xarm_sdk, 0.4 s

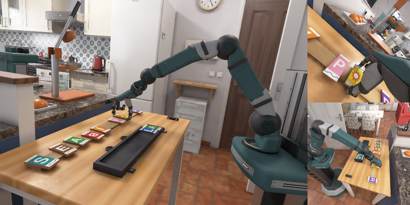R 672 -151 22, 1 3 -100, 95 -30 0, 48, tips 15 3 124, 16 89 125, 6 44 70. Camera 512 761 308, 1 -98 -22, -99 -3 10
arm.set_servo_cartesian([671.9, -151.0, 22.4, 179.9, -1.6, 72.5])
arm.set_gripper_position(422)
arm.move_thumb(15.4, 3.4, 124.4)
arm.move_index(15.5, 88.6, 125.4)
arm.move_middle(6.2, 43.5, 70.3)

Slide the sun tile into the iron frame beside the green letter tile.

arm.set_servo_cartesian([664.0, -145.9, 82.6, 184.2, 3.2, 80.2])
arm.set_gripper_position(291)
arm.move_thumb(15.1, 13.1, 124.8)
arm.move_index(16.0, 79.1, 125.4)
arm.move_middle(6.2, 43.5, 65.4)
